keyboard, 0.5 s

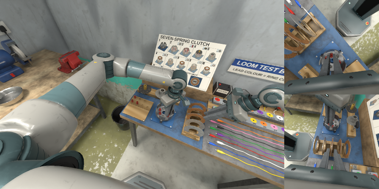R 346 515 318, -45 87 21, 43 0 90, 18. L 155 569 370, 0 100 0, -86 -1 -52, 12. Base. Camera 632, 0 74 68, 100 0 0

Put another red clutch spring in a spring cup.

L> a1 w1 z10
